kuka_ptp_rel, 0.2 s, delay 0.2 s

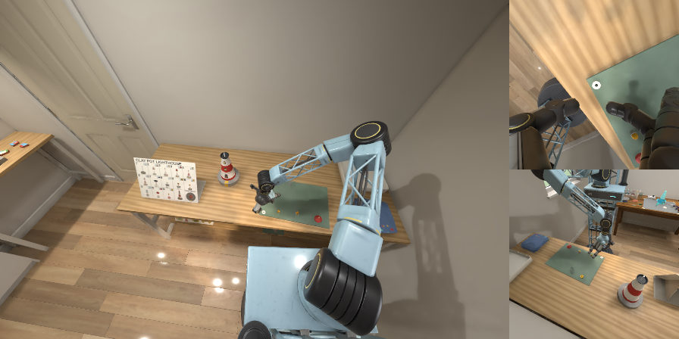R joints 29 78 55 126 79 -55 -44, 507 166 114, 0 0 -100, 77 -64 0, 42, tips 0 -36 160, 30 121 160, 0 29 160, -30 125 157. Torso joints 744. Camera 16 206 1089, 63 2 -78, 3 -100 0

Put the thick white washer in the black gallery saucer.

PTP_REL {A1 -0.10, A2 0.00, A3 0.03, A4 0.00, A5 0.02, A6 -0.05, A7 0.09}
GRIP(41.0)
SET_thumb({thumb_x 0.0, thumb_y 3.6, thumb_z -6.7})
SET_index({index_x 0.0, index_y 1.0, index_z 0.0})
SET_middle({middle_x 0.0, middle_y 1.5, middle_z 1.0})
SET_ring({ring_x 0.0, ring_y 1.0, ring_z -2.0})
SET_torso({t1 -2.4})
